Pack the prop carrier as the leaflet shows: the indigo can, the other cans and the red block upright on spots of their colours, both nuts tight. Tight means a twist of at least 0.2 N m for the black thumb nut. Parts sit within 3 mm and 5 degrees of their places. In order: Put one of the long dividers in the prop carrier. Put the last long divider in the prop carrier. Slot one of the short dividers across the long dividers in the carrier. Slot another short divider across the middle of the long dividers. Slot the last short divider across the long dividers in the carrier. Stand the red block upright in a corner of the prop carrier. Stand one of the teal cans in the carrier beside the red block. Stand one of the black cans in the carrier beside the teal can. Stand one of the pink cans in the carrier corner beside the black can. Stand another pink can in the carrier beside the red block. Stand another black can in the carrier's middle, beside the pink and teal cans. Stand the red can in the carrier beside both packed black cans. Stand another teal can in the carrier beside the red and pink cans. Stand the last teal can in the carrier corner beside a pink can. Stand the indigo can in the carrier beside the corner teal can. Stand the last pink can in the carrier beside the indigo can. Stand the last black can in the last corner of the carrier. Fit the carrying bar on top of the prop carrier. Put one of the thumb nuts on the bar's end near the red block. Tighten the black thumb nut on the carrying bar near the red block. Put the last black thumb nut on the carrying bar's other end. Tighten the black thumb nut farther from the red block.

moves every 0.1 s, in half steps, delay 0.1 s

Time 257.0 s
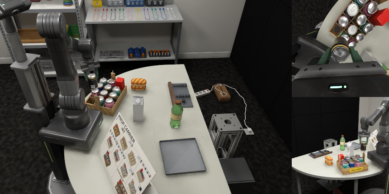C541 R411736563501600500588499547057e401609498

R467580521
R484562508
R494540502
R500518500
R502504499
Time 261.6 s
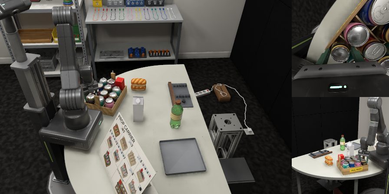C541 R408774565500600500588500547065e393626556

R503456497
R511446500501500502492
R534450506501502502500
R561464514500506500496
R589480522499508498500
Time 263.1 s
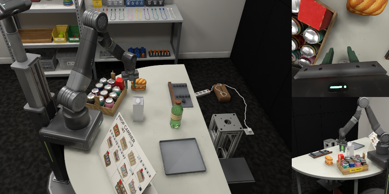C541 R485764585499600499597501526042e438630551

R625506532499510498500
R625504532502510499500
R623502533502510499500
R623502531499510498500
R623504533499512498500
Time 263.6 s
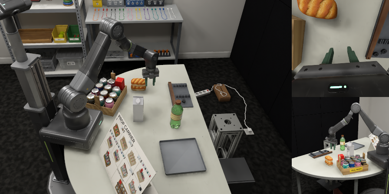C541 R516765593499600499598501518042e457645556

R623504533501512497500
R621502532502510499500
R609502528502508499500
R594502522501508497500
R564500517501506497500
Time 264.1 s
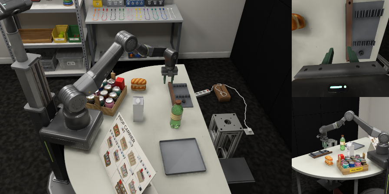C541 R547767602499600500600501508042e474667561

R538498509
R517498504
hold
hold
R497496499500502500500
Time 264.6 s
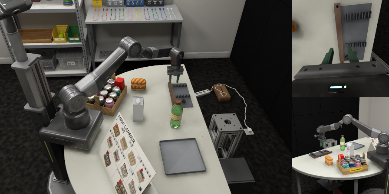C541 R552767603500600500600500507042e477673561

hold
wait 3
R496496500
R494496500
hold
hold
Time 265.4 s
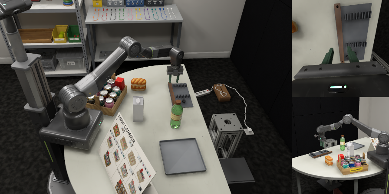C541 R552766603499600500600501506042e477672562

hold
R499510496
R499526496
R496546495
R496560495
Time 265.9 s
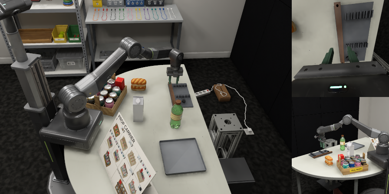C541 R552772603499600500600501506042e478675562

R496568495
R499568496
R498564494499502498500
R496558495
R497542499
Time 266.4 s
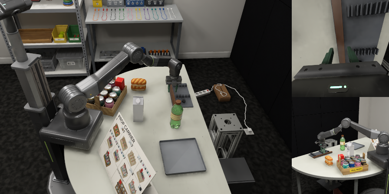C541 R551791602500600499600500505042e480685564

R497526499502500499473
R497512499
R497504499500500500500
hold
hold
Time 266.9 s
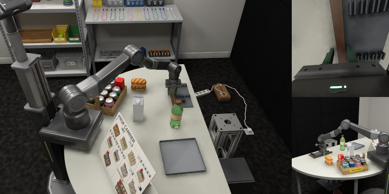C541 R551795602500600500600500505024e481687565

hold
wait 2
R499484498
R497468499
R492444496
R483426496
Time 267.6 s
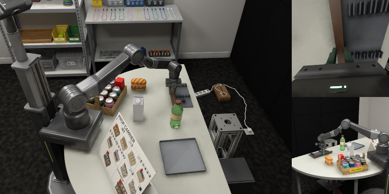C541 R551789602500600500600500505024e480683564

R459418494500504500500
R432420489500506500500
R409428485500508500500
R393440482500508500500
R382452482498510501500
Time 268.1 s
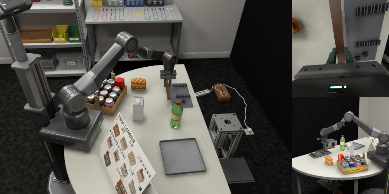C541 R532769599501600500600499500024e466656560

R379460479499510503500
R379464479501510502500
R379466479500510500500
R377466480498510501500
R377468480499510503500
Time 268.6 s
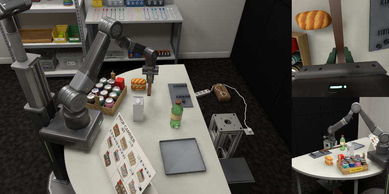C541 R499759594501600500600499490024e445636554

R378468482501510502500
R380466481500510500500
R379466479500510500500
R379466479501510502500
R380468481499510503500
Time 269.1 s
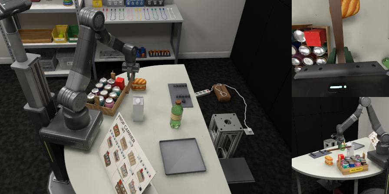C541 R466751589501600500598499481024e424622544

R380468481499510503500
R382470482501510502500
R389476482501508502500
R409494485499506503500
R434510489499506503500
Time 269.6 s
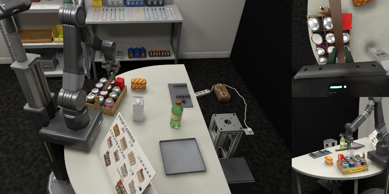C541 R438744584501600500596499473024e408615532

R462520495
R482522498
R495514498
hold
hold
